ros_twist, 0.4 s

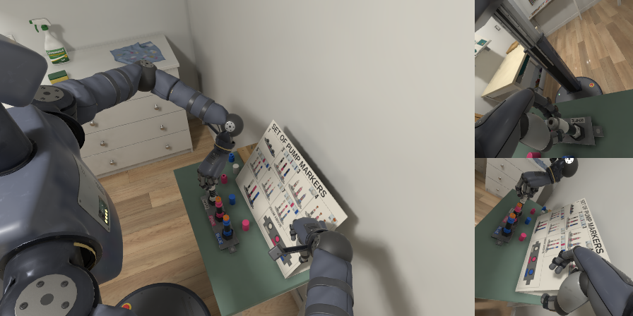R 519 -157 202, 0 0 -100, 34 94 0, 45, tips 15 16 124, 23 77 125, 6 77 125, -10 40 66, -22 40 60. L 403 203 125, 0 -1 -100, 92 40 -1, 17, tips 15 -28 124, 23 -60 126, 6 -60 125, -10 -43 56, -22 -41 51. Camera 243 -423 929, 26 63 -73, 91 -41 -3

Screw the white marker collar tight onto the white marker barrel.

right_twist: {linear: {x: 0.000, y: 0.000, z: 0.000}, angular: {x: 0.00, y: 0.00, z: 0.00}}
right_gripper: {position: 0.045}
right_thumb: {thumb_x: 0.000, thumb_y: 0.000, thumb_z: 0.000}
right_index: {index_x: 0.000, index_y: 0.000, index_z: 0.000}
right_middle: {middle_x: 0.000, middle_y: 0.000, middle_z: 0.000}
right_ring: {ring_x: 0.000, ring_y: 0.000, ring_z: 0.000}
right_little: {little_x: 0.000, little_y: 0.000, little_z: 0.000}
left_twist: {linear: {x: 0.001, y: 0.002, z: 0.000}, angular: {x: -0.01, y: 0.01, z: -1.99}}
left_gripper: {position: 0.002}
left_thumb: {thumb_x: 0.000, thumb_y: 0.000, thumb_z: 0.000}
left_index: {index_x: 0.000, index_y: 0.000, index_z: 0.000}
left_middle: {middle_x: 0.000, middle_y: 0.000, middle_z: 0.000}
left_ring: {ring_x: 0.000, ring_y: 0.000, ring_z: 0.000}
left_little: {little_x: 0.000, little_y: 0.000, little_z: 0.000}
